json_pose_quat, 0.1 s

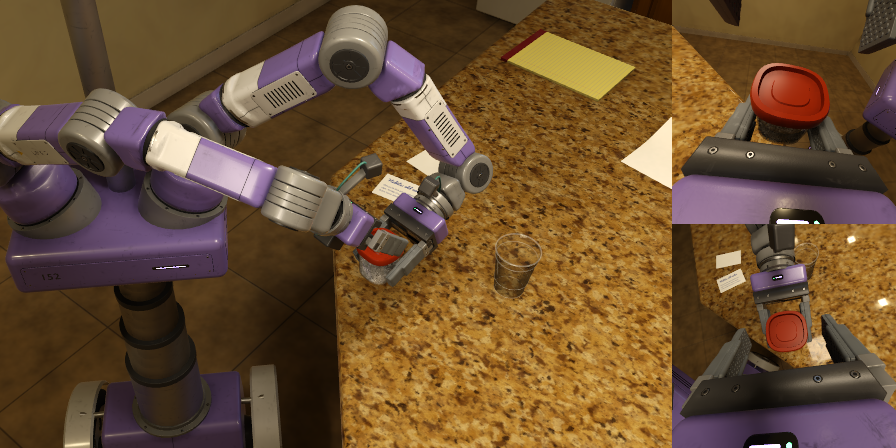R 284 428 305, -42 57 -71, 81 59 0, 94. L 274 440 212, 55 -75 -37, -81 -59 0, 64. Camera 1093 257 1111, -71 10 -70, 12 99 2
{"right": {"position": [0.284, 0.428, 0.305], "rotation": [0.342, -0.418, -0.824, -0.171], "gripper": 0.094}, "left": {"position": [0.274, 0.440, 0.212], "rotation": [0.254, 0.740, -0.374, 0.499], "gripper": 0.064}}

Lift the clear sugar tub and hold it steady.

{"right": {"position": [0.280, 0.433, 0.293]}, "left": {"gripper": 0.054}}
